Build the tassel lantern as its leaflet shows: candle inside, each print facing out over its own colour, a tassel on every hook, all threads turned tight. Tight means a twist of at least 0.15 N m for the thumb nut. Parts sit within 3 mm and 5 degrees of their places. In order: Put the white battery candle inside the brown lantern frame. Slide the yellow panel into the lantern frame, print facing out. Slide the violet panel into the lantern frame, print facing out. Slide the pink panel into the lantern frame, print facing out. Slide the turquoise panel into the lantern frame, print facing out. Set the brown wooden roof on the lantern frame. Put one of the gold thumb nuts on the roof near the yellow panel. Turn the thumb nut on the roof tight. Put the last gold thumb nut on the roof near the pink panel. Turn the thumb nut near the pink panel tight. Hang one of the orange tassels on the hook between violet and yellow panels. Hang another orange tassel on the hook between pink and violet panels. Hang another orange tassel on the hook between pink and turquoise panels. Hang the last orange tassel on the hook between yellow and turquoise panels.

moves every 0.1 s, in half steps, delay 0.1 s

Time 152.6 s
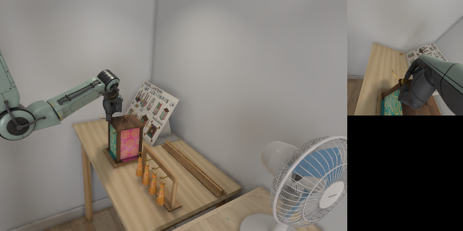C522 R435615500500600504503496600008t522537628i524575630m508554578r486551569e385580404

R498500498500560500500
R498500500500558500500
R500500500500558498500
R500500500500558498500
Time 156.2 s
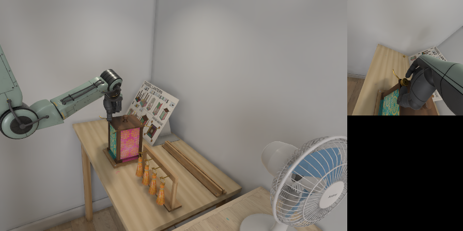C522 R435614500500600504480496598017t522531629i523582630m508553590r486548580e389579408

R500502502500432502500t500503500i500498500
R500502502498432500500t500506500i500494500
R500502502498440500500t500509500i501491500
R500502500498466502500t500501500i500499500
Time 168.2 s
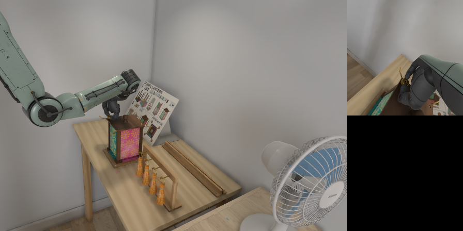C522 R435615501497600503438496579009t522536628i524575629m508552584r486549574e400575418

R500500498502570500500t501504499i501494499m500500496r500501497
R500500498502568500500m500500496r500501497
R500500498500568498500m500500496r500501497
R498502498500568498500t500505499i500494498m500501497r500501497
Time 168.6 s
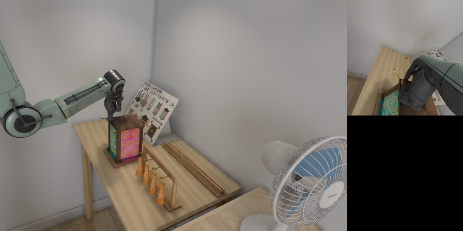C522 R435615500499600504486496599008t522537628i524574630m508552579r486550571e388579408

R498502498500566498500r500501498
R498502498500562500500m500501499r500501499
R498502498500558500500
R498502498500556498500
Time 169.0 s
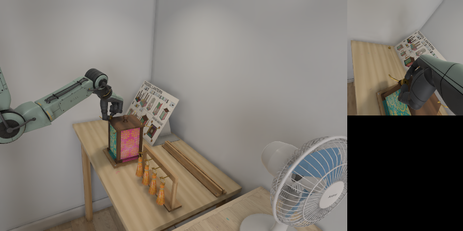C522 R435615500501600504535496593008t522537628i524574630m508553576r486551568e380581400

R498502498500558498500
R498502498500558500500
R498502498500560500500
R498502500500562500500
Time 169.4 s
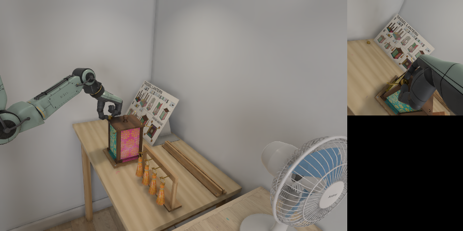C522 R435615499503600503572496570008t522537628i524574630m508554576r486551568e378581399

R498502500500564500500
R498502500500566500500
R498502500498566500500t501504498i501496498
R498500500498544500500t500502499i500498499
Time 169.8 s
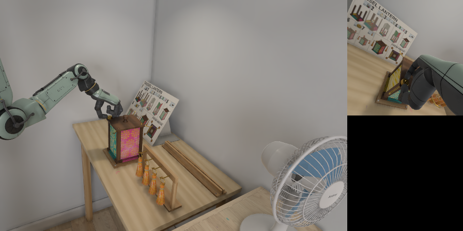C522 R435615499504600502596495528008t522537628i524574630m508554576r486551568e379581406

Rt500499500i500501500
R500500500
Rt500498500
Ri500501500
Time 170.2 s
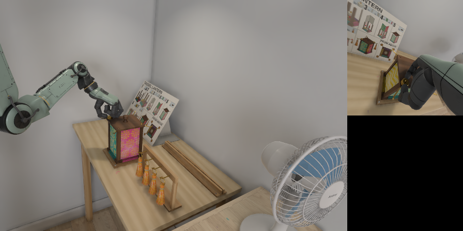C522 R434615499505600501600495509010t522536628i524575631m508554576r486551568e380580411

Rt500497501i500503500
Rt500495500i499507499m500499503r500499503
Ri499506500m500500507r500499506
Rt500498500i499503500m500500507r500499506
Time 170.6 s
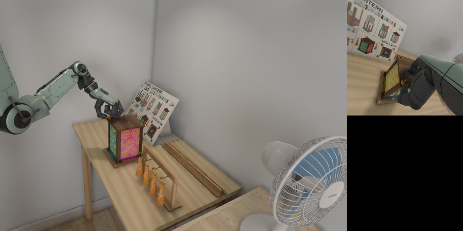C522 R435615499505600500599495509014t522532629i523579630m508553576r486551568e380580411

R500500500500496500500m500500507r500499507
R500500500500474500500m500500506r500499506
R502498500500448500500m500499506r500499505
R502496498500436500500
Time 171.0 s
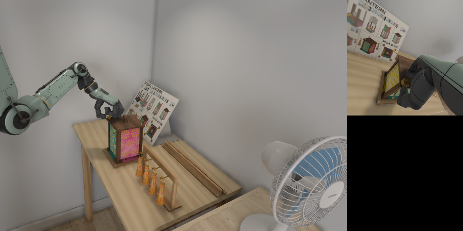C522 R434615499504600500598496517018t522530629i523582630m508553586r486549577e379580409

R502496498502434500500
R502496500502436500500
R502498502502438500500
R502500502502438500500
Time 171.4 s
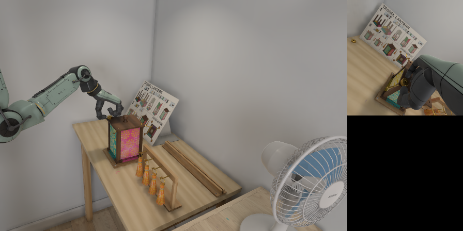C522 R435614499504600502579496561017t522530629i523582630m508552589r486549579e378581400

R502500500502440500500
R502498500502442500500
R502498502500440500500
R502500502500440500500
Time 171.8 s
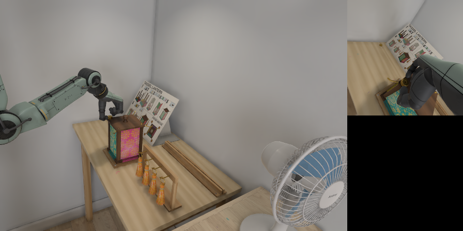C522 R435614500502600504544496590017t522530629i523582630m508552590r486549580e379581399

R502500502500438500500
R502500502500434502500
R502500502500432502500
R502500500500430500500
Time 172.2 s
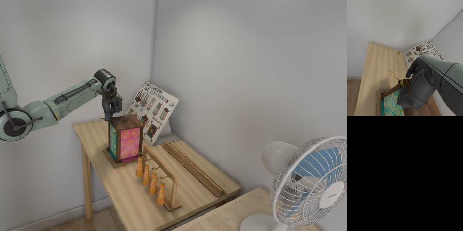C522 R435614500500600504497496600017t522530629i523582630m508552590r486549580e386580405

R500500502500430500500
R500502502498432502500t500501500i500499500
R500504502498432502500t501505500i501495500
R500504502498434502500t501508500i501492500
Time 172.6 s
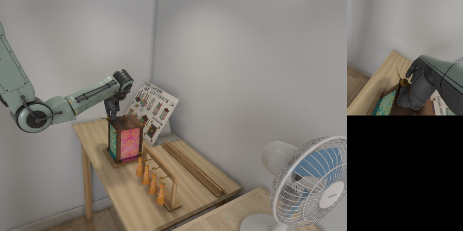C522 R435614500498600504447495585017t522531629i523582630m508552590r486549580e397576415

R500502500498458500500t501510500
R500500500498484500500t500500499i500499499m500500499
Rt500500498i500498498m500500497r500500497
Rt500502497i501496497m500499496
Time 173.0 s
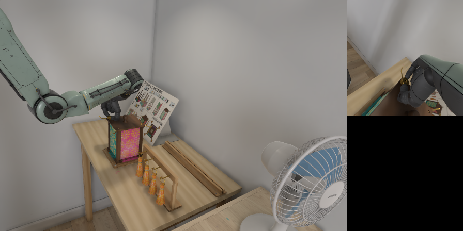C522 R435615501497600503423496564008t523537629i523576631m508552589r486549580e404573423

R500498500500504500500m500500496r500500496
R500500500500528500500t500504499i500496499m500500496r500500497
R500500498500554500500t500502500i500498500m500500496r500500497
R499500496500566500500m500500496r500500497
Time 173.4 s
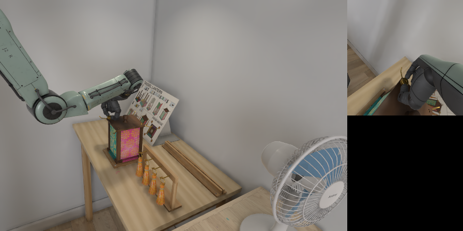C522 R435615501497600503429496570008t522536627i524575629m508552584r486549575e402574421

R499500496500568500500t501503500i500498500m500500496r500501497
R500500498500570500500t501503499i500497499m500500496r500501497
R502502498502570498500t501504499i501496499r500501497
R500502498502568498500m500501498r500501497
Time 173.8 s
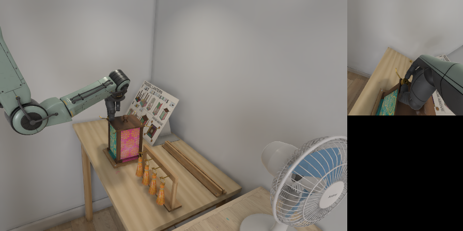C522 R435615500498600503472496596007t522537628i524575630m508552579r486550572e391579410

R498500498500568498500m500501498r500501497
R498500498500566498500t501506498i501495498m500501498r500501498
R500502498500562498500m500501498r500501499
R500502500500558500500m500501499
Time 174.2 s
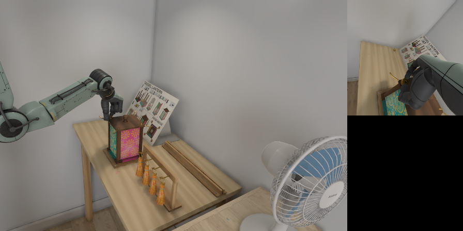C522 R435615500501600504523496597007t522537628i524574630m508553577r486551568e381581402

R498502500500558500500
R498502500500558498500
R498502500500558498500
R498502500500560500500
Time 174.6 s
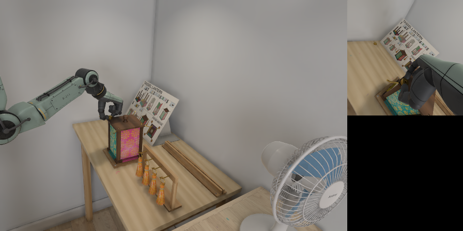C522 R435615499503600504563495578007t522537628i524574630m508554575r486552568e378581398

R498502500498562500500
R498502500498564500500
R498502502500566500500
R498502502500566502500t501504499i500496499
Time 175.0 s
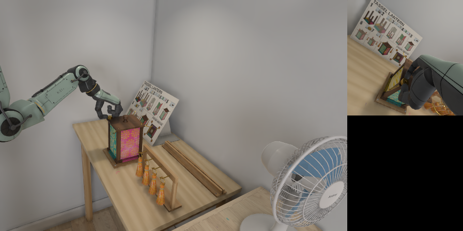C522 R435615499504600502591495541007t522537628i524574630m508554575r486552568e378581403

R498500502498546502500t501502499i500498499
Rt500499500i500501500
hold
Rt500499500i500501500
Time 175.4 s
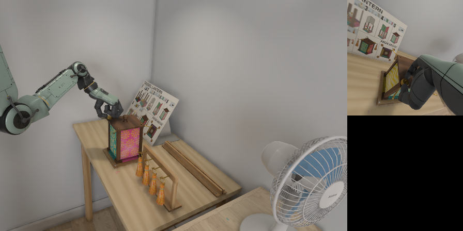C522 R434615499505600501599495509008t522537628i524575630m508554575r486552568e380580411

Rt500499500i500501500
Rt500497500i500502500
Rt500494501i499506500m500499503r500499502
Rt500496500m500499507r500498506
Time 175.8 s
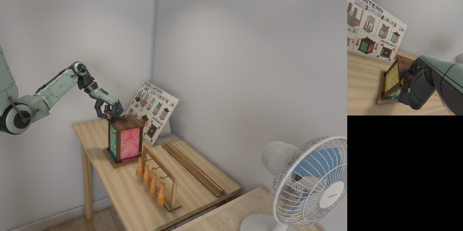C522 R434615499505600501599495510011t522535628i524577630m508554575r486552568e380580411

Rr500497508
Rm500500507r500498508
R502500500500478500500m499500507r500499506
R502498500500448500500m499500506
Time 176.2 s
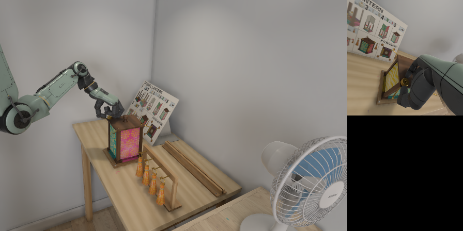C522 R434615499504600500599496510017t522531628i523582630m508553583r487548576e380580411

R502496498500436500500m500500504r500500502
R502496498502434500500
R502496500502436500500
R502498500502438500500
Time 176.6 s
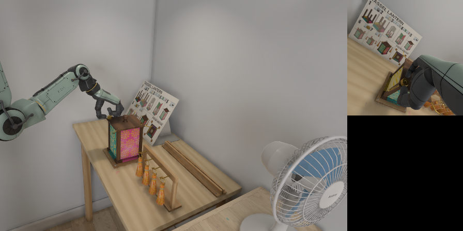C522 R435614499504600502586496550017t522531628i523582630m508553589r487548579e378581402

R502500502502438500500
R502500502502440498500
R502500500500442500500
R502500500500440500500
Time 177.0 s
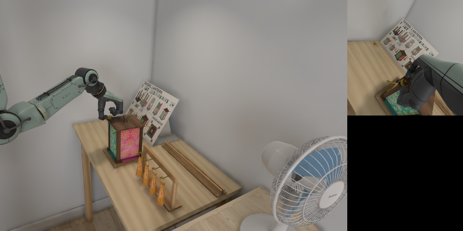C522 R435614500503600504554495584017t522531628i523582630m508553589r487548579e378581399

R502498502502440500500
R502500502500438500500
R500500500500434502500
R500500502500432502500
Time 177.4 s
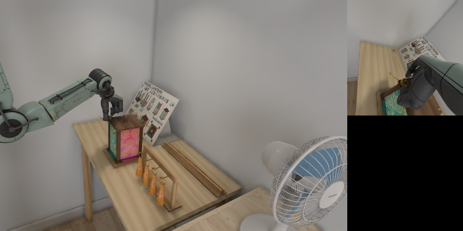C522 R435614500501600504511495599017t522531628i523582630m508553589r487548579e383581403

R502500502500430500500
R502500502498430500500
R500500502498432502500i500499500
R500502502498432502500t500504500i500496500
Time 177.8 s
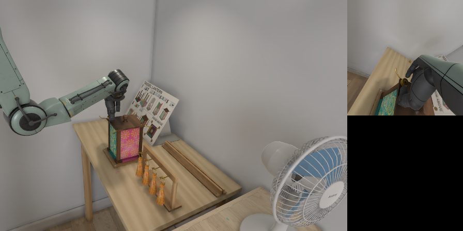C522 R435614500499600505460495591017t522531628i523582630m508553589r487548579e394578412

R500504500498434502500t501508500i501492500
R500502500498454502500t500510500i501490500
Rt501500500i500499500
R498500500500498500500t500499499i500499498m500500497r500500497
